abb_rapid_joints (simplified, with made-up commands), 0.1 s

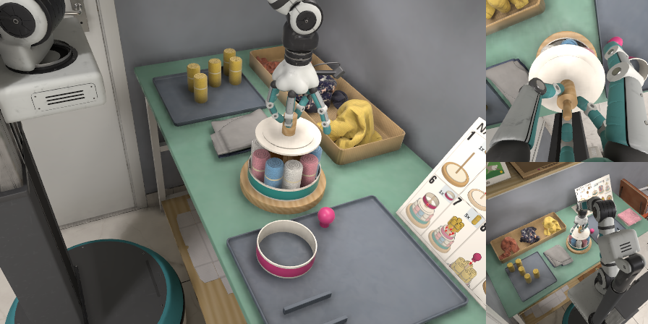R joints 23 36 100 -1 44 141, 566 -215 1000, 0 -1 -100, -96 -29 1, 27, tips 0 -21 146, 89 -29 145, 13 18 146, -13 18 146, -89 -29 145. Torso joints 783. Base. Camera 91 -933 1574, 34 69 -65, 91 -42 3
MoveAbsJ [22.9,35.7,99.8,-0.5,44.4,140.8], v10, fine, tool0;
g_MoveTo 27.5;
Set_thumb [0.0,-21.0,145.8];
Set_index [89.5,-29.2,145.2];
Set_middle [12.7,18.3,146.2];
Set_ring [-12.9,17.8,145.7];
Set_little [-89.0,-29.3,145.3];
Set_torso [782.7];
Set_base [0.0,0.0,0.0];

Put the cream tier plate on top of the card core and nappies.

MoveAbsJ [22.9,38.9,100.0,-0.6,41.0,140.8], v300, fine, tool0;
g_MoveTo 12.5;
Set_thumb [0.0,-9.1,139.9];
Set_index [89.1,-29.2,145.4];
Set_middle [6.0,9.3,141.2];
Set_ring [-6.8,8.9,140.8];
Set_little [-88.9,-29.3,145.4];
Set_base [0.1,-0.1,0.0];
